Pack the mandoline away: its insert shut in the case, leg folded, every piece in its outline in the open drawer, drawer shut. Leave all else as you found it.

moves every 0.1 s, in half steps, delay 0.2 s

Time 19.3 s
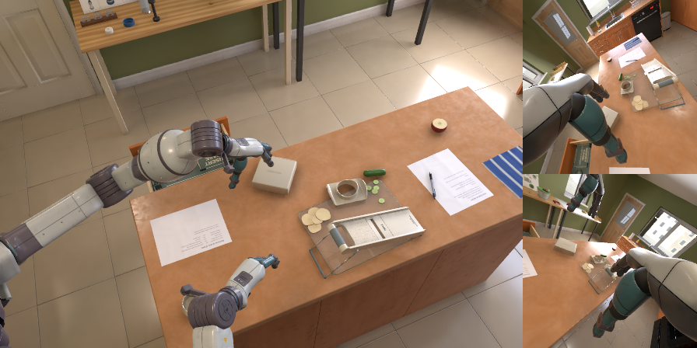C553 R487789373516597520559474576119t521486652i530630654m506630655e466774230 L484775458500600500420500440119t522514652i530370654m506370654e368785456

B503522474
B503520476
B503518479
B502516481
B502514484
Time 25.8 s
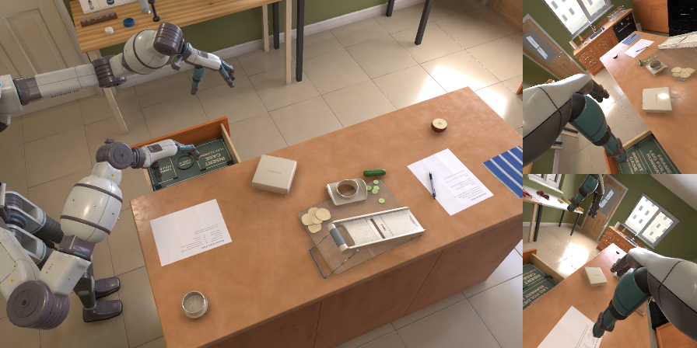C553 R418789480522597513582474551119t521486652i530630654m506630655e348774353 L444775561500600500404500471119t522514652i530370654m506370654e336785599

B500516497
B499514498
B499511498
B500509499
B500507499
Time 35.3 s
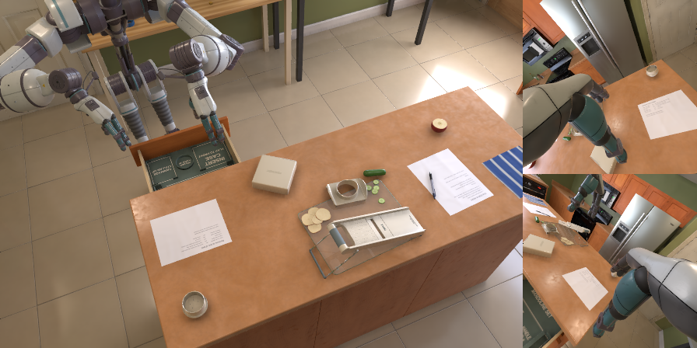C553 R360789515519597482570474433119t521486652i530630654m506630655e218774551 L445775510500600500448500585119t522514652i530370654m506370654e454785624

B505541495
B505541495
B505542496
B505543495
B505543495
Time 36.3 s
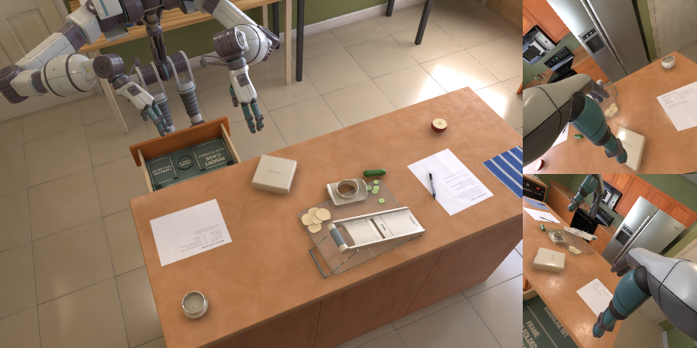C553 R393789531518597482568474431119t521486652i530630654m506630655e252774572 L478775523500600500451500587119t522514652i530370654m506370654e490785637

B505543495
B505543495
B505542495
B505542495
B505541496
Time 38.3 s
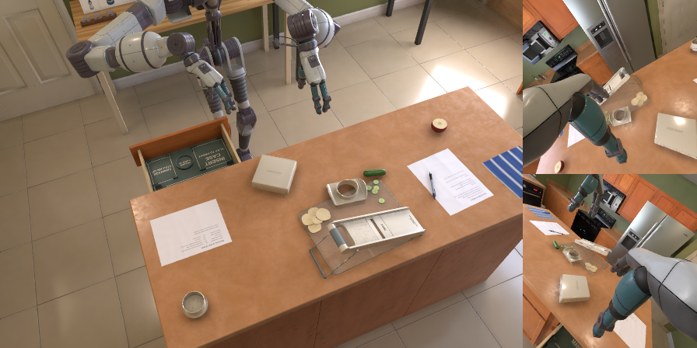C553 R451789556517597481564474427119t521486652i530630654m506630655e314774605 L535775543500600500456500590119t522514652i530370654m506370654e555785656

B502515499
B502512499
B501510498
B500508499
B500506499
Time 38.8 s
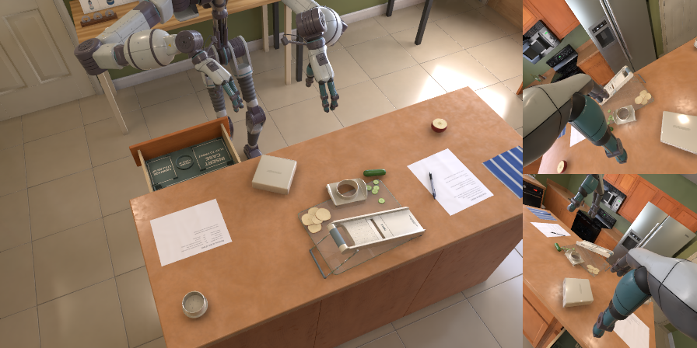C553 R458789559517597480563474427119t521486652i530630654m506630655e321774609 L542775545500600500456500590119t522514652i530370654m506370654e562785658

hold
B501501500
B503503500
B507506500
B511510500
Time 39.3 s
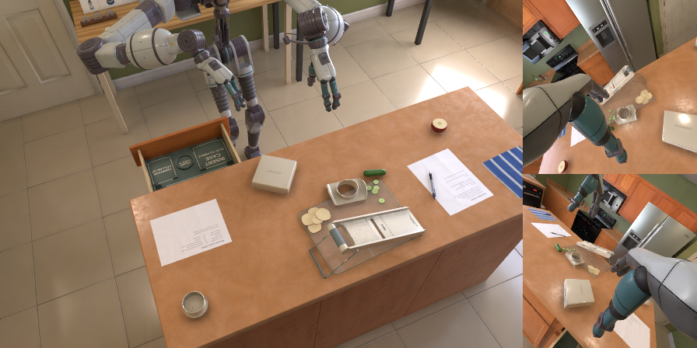C553 R459789559517597480563474427119t521486652i530630654m506630655e323774610 L543774546500600500457500590119t522514652i530370654m506370654e564785659

B516514500
B519518500
B523521500
B526524500
B530527500
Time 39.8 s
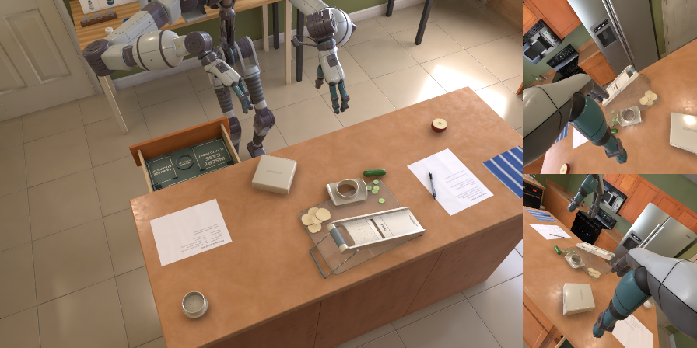C553 R468789556517597480563474427119t521486652i530630654m506630655e330774607 L552775542500600500457500590119t522514652i530370654m506370654e572785656

B533530500
B535533500
B538535500
B540537500
B542538500
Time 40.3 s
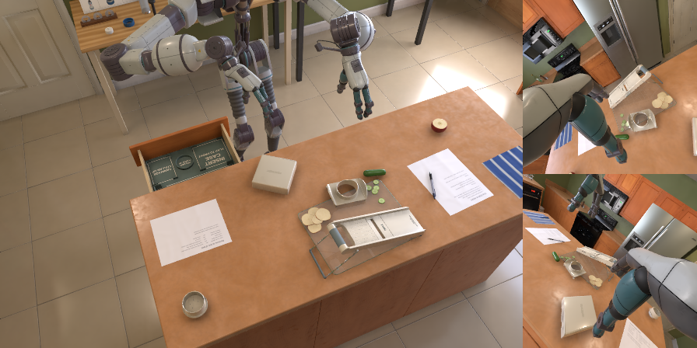C553 R488789548517597480563474427119t521486652i530630654m506630655e350774599 L572775534500600500457500590119t522514652i530370654m506370654e591785648

B543540500
B545541500
B546542500
B546542500
B546542500
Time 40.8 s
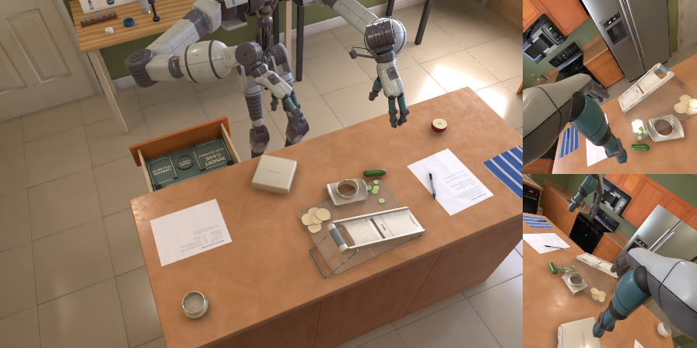C553 R515789537517597480563474427119t521486652i530630654m506630655e377774589 L599774524500600500457500590119t522514652i530370654m506370654e618785638

B546542500
B545541500
B544540500
B543539501
B541538501
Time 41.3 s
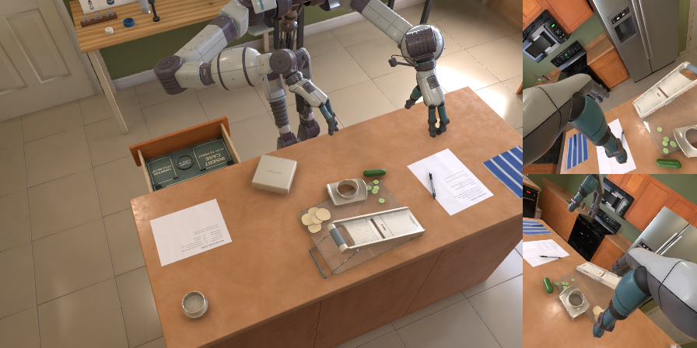C553 R545789525517597480563474427119t521486652i530630654m506630655e406774577 L629775512500600500457500590119t522514652i530370654m506370654e647785626

B539536500
B537534500
B534532500
B531529500
B528526500
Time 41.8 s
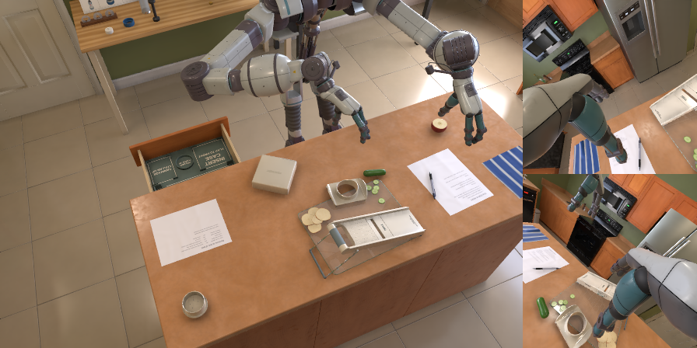C553 R570789515517597481563474427119t521486652i530630654m506630655e432774567 L654775502500600500456500590119t522514652i530370654m506370654e673785616

B525522500
B521519500
B517516500
B514512500
B510509500
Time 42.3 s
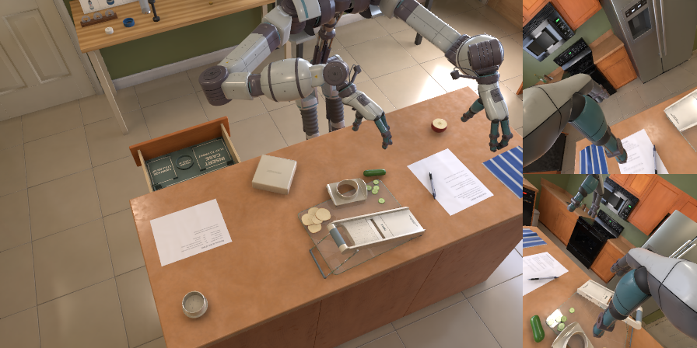C553 R587789509517597481563474427119t521486652i530630654m506630655e449774560 L671775496500600500456500590119t522514652i530370654m506370654e691785610

B505505500
hold
hold
hold
hold
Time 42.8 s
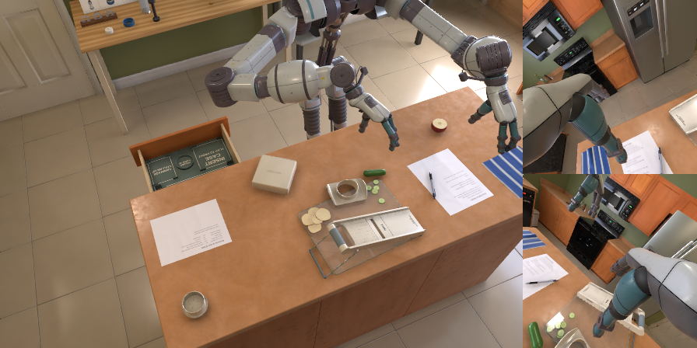C553 R591789507517597481563475427119t521486652i530630654m506630655e455774558 L675775494500600500456500590119t522514652i530370654m506370654e696785608

hold
hold
hold
hold
hold
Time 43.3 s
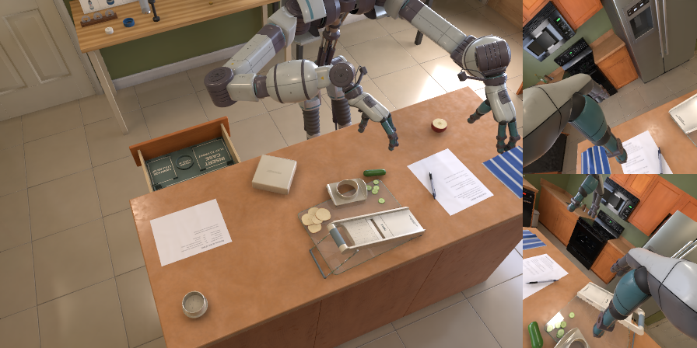C553 R591789507517597481563474427119t521486652i530630654m506630655e455774558 L675775494500600500456500590119t522514652i530370654m506370654e696785608

hold
hold
Rt500497499i500505498m500502499
Rt499487494i500513493m500510494
Rt498478487i500522486m500514490
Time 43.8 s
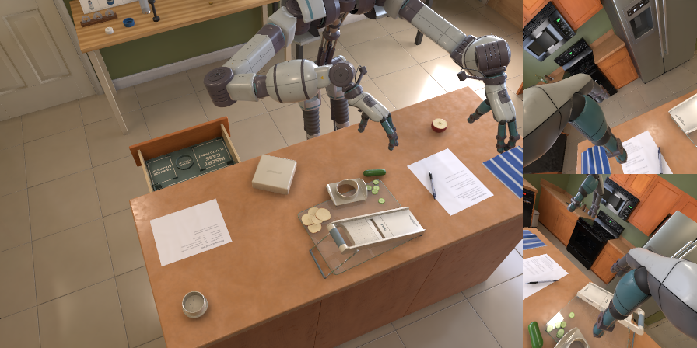C553 R590789508517597480563474427119t521486652i530630654m506630654e455774558 L675775494500600500456500590119t522514652i530370654m506370654e696785608

Rt502474482i500526479m500523483
Rt499482485i500519482m500522482
Rt501490491i500511488
Rt500496495
hold
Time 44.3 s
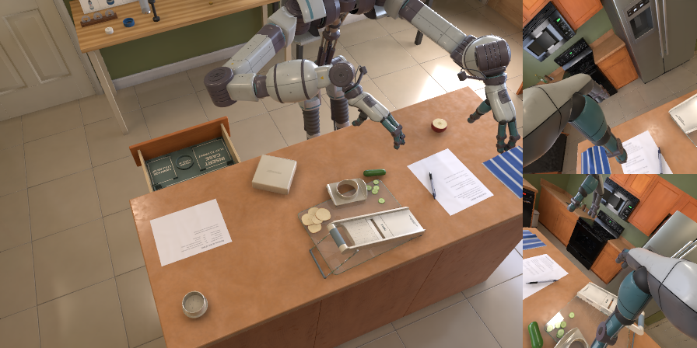C553 R590789508517597480563474427119t521458634i530657633m506656635e455774558 L675775494500600500456500590119t522514652i530370654m506370654e696785608

hold
Li499500500m500504500
Li497500500m500529496
Li494500500m501561476
Li493500499m502564452
Lm502542448
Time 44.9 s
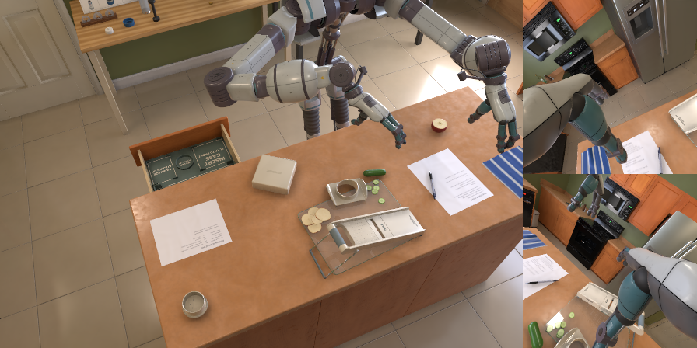C553 R590789508517597480563474427119t522455630i530660630m506660631e455774558 L675775494500600500456500590114t522514652i528370653m506388653e696785608

Lm502517467
hold
Lm500502493
R498500500t500501500i500499501m500499501 L498500500t500499500i499501500m500501494
R483512505498498502500m500499500 L483510509500502502500t500496501i499505500
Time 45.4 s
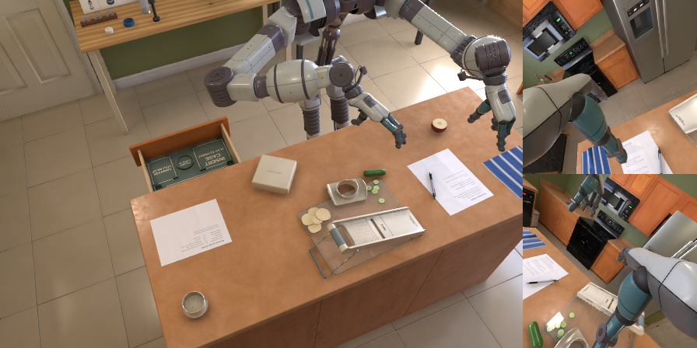C553 R591789508517597480563474427119t522455630i530660630m506660631e455774558 L675775494500600500456500590083t522514652i522374654m509445598e696785608

R461528511497494505500t499505503i500496502m500498501 L461524519503506504500t500493501i500507500
R432548518497488509500t500502501i500498502m500498502 L432542532503512506500t500491501i500507499
R411560524496484511500t500503503i500498502m500499501 L409548540505516507500t500489501i500505499
R397570528494484513500t500500501i500502499m500501500 L398558546506518509500t500494500i500500499
R396572530494484513500t500501501i500501500m501500500 L396560546506518511500t500495500i500501500
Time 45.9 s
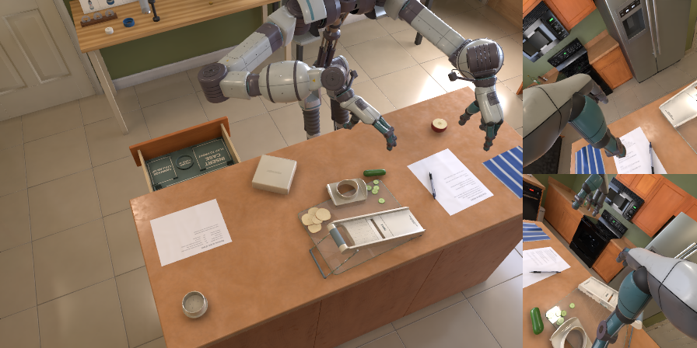C553 R581796510513597479568476431119t521459632i530657633m506658633e448774564 L666780499497600501462498592069t522505653i522385655m508446593e696790608

R398572530496482513500t500500499i500499501m500498502 L399562548508516511500t499500500
R401572527496482515500 L398562546508516511500t499494501i500508501m500500499e479554506
R401572525496484515500 L398562546508518511500t500498500i500501500m500500501
R399572528496484513500 L398562546506518511500t500496500i500503500m500500499e492534510
R397572528494484513500 L396562546506518511500t501492500i501507500m500500496e496528511
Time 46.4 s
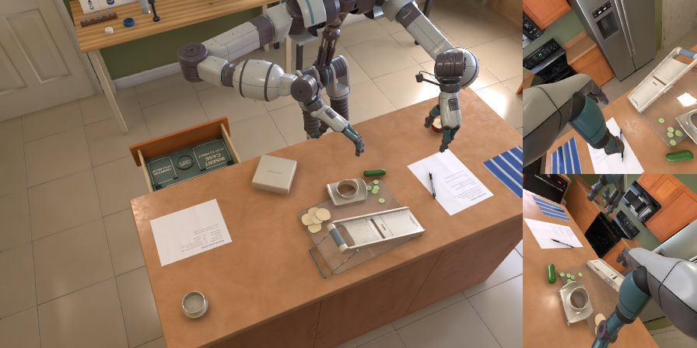C553 R555814517505597475580482444119t521460633i530657634m506657635e427768587 L639795511490599506476492597059t521498654i521390655m508446592e691805610

R397572528494484513500 L399560548506518509500t500501500i500498500m500499500
R400574529496482515500 L396562546508518511500m500500502e485532507
R399572528496482515500e474462573 L398562546508518511500m500500503e491522506
R399570526494484513500 L398560544508518511500e485526505
R399574528494484513500 L398564546506516511500e489522504
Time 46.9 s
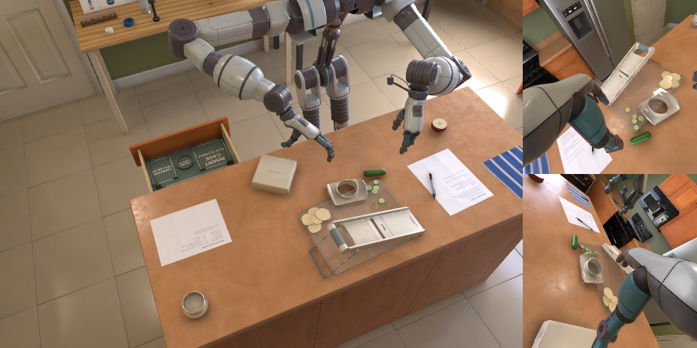C553 R529832524497595470590489458119t521460633i530656634m506656635e416757609 L613811523484598513492486599059t521496654i522388655m508445593e688814613

R405568527496486513500 L396562546506516511500e488520500
R415560523496486513500 L398560546506518511500e487514498
R434548517498490511500 L398564546506518511500e485512496
R453534512497492509500 L398560544506518511500e477520496
R475518506 L398562546506516511500e463536498
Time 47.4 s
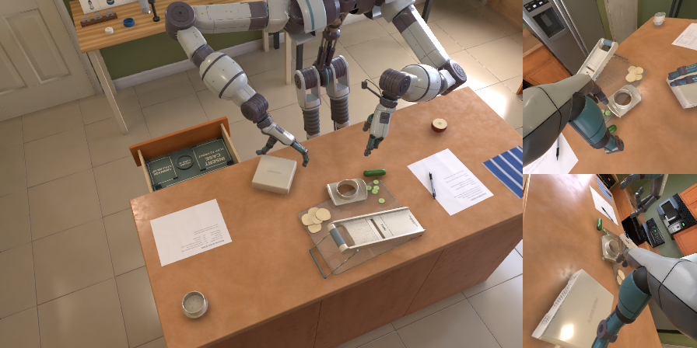C553 R506849530491593465595498470119t521460633i530656634m506656635e412747623 L587827535479595521508480598060t521497654i521387655m508446593e685819613

L398564546506516511500
L398560546504516510500
L398560546506518509500
L404558545506516509500
R500500500 L415552539504514510500
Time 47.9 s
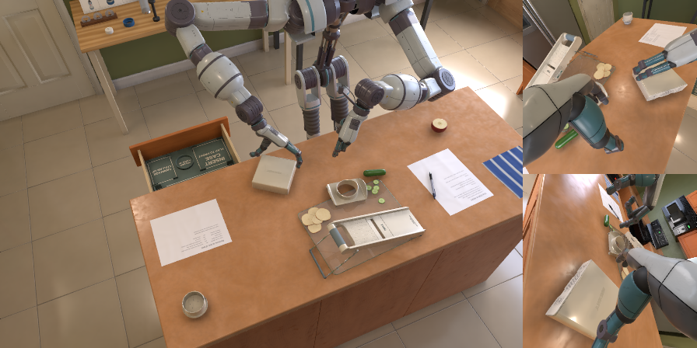C553 R501853531490593464596500473119t521460633i530656634m506656635e412744625 L562842547475592529524477594060t521497654i521387655m508446593e676827612

L434542530503510508500
L453528520503508506500
L475514510501504504500
L491506506
hold
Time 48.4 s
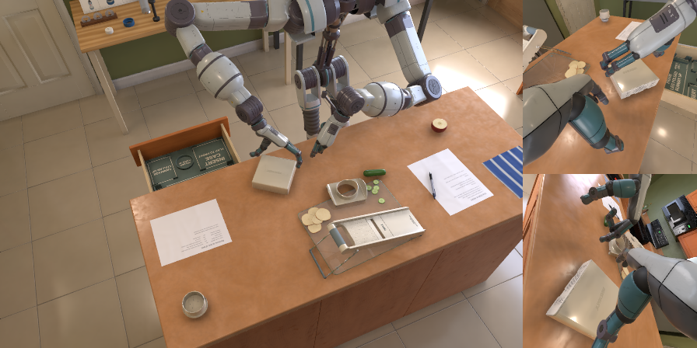C553 R501853531490593464596500473119t521460633i530656634m506656635e412744625 L544852556473590535535476590060t521497654i521387655m508446593e664836613

hold
hold
R497514492513500496500
R493526483527500493500
R492540475537500490500
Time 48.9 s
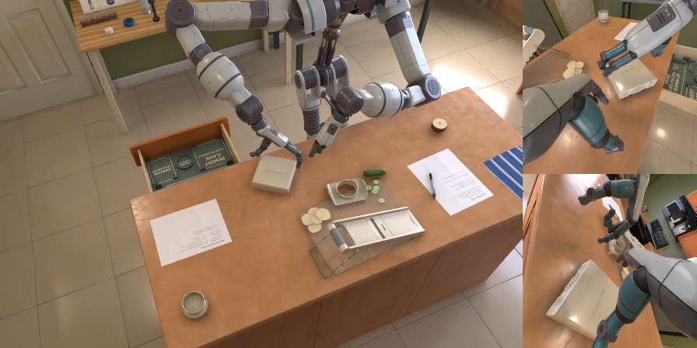C553 R501853531490593464596500473119t521460633i530656634m506656635e412745625 L544853556472590534535476590060t521497654i521387655m508446593e664837614

R493544471541500489500
R494544475537500490500
R497538480529500491500 L498502500
R499532492517500495500 L496510499
R500528498508500499500t501501501i500499501m500499501 L491518495
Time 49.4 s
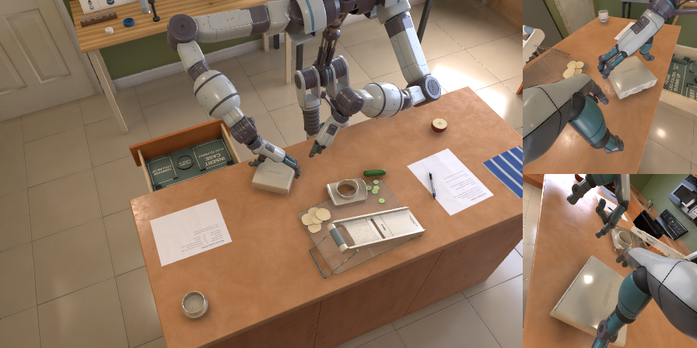C553 R499863527499600494596500473119t521460633i530656634m506656635e414754614 L543853556472590534535476590060t521497654i521387655m508446593e664837614

R500516500t501503506i500495505m500495505 L486524492
Rt500508508i500492508m500492508 L485526493
Rt500507507i500489509m500490509 L486528492
Rt500499499i500489509m500489509 L486526492
Rt500496495i500489508m500489508 L486524492
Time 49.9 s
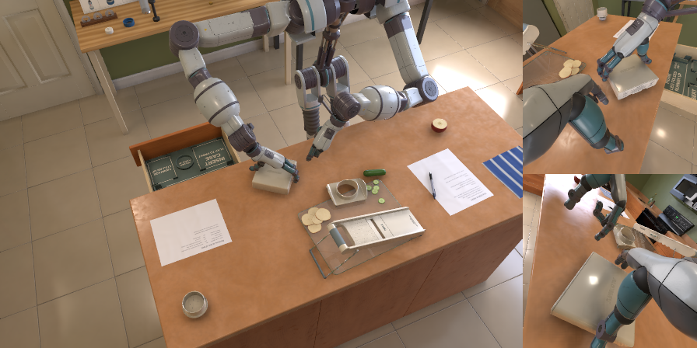C553 R499867526500600500596500473119t522463638i530651640m506651641e416758609 L541858554472590535536476590060t521497654i521387655m508446593e661839614

Ri500499500 L489522494
Rt500510506i500496501m500499499 L493514495
R498502500t500521513i500493502m500498498
Rt500523512i500486504m500497498
Rt499517507m500494500
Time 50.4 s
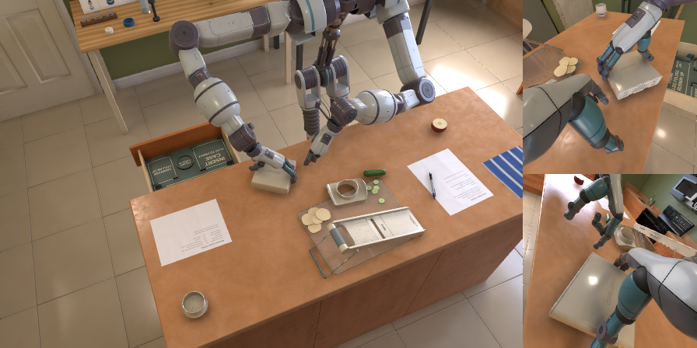C553 R500867526500600500596500473119t522464639i530642645m506641648e416757609 L538863553472590535536476590060t521497654i521387655m508446593e659841614

Rt499520508i500480507m500488503
Rm500487504
Ri499479508
Rt499520507m500486503 L493506497
Ri499478507m500486503 L483518495
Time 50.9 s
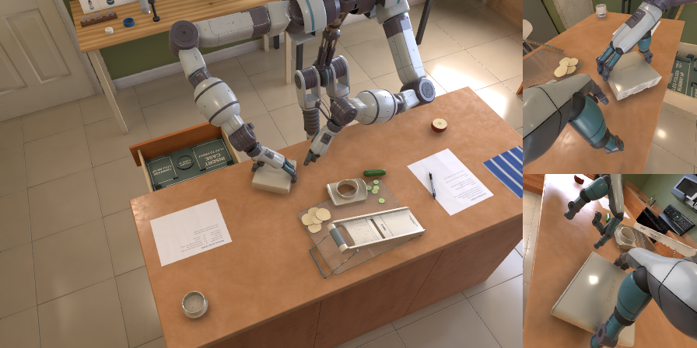C553 R499867526499600500596500473119t522470643i530643645m506642647e416757609 L538862553472590534535476590060t521497654i521387655m508446593e659841614

L473526495
Ri499476508 L471526495e479502494
L471518499
Rt498518507i500477508 L476508500
L478502504
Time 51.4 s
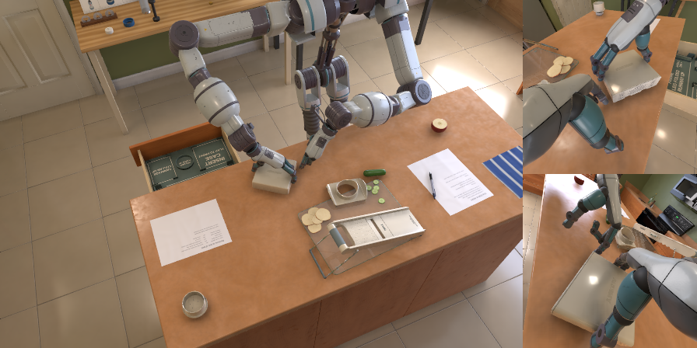C553 R499867526500600500596500473119t522471643i530643645m506642647e416757609 L533867552472590535536476590060t521497654i521387655m508446593e655842614

L479500506e492490489
L483500505e498486488
Le500488490
L493500505i503498500
Rt501518506i498477507m500485503 L496500511e509490494
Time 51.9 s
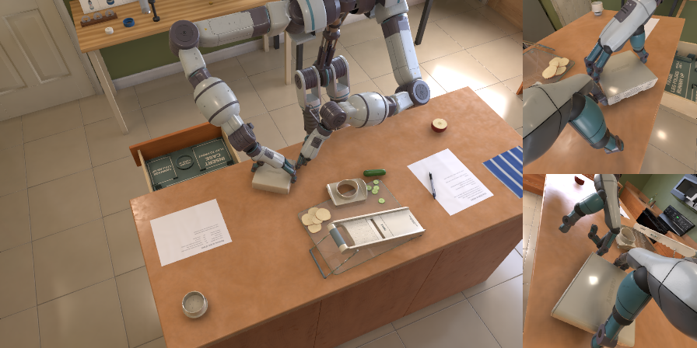C553 R499867526500600500596500473119t520470643i531642646m506642648e416757609 L529868552472590534535476591060t521497654i519389655m508446593e652840611

L499500516i503497500e515488495
L499500518i504499500e514492498
L501498520
Rt501516506m499484504 L502494522i505504501
L500488522i505505501
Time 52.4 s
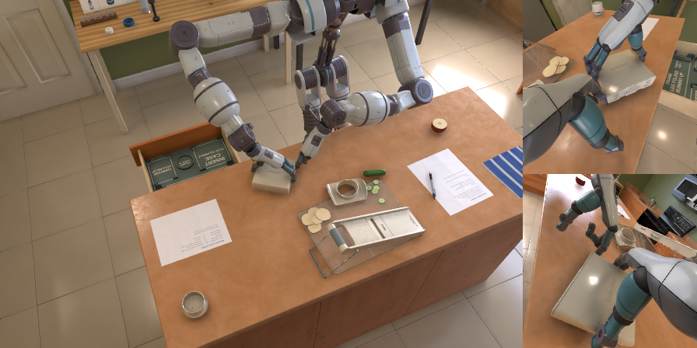C553 R499867527500600500597500474119t521471643i531642646m507642648e416757609 L529868555472590534534476591063t521497654i519382654m508446593e655838611

L499486520i504505501
L501482518i503504501
Rt502516505 L500478514
L500474510
L497470507i502499500
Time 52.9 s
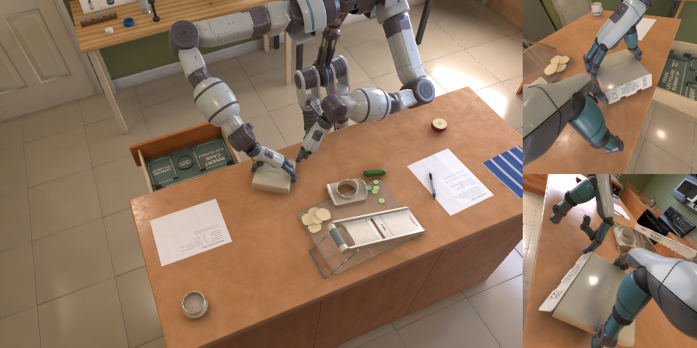C553 R499867527500600500597500475119t521470643i531642646m507642648e416757609 L530865560472590534534476591060t521497654i522389655m508446593e657839612

Rt502514505m498483503 L496464501i502498500
L493464495i503497500
L492470491i503496500
L489474486i503495500
Rt502513505i498475508 L489480486i503494500
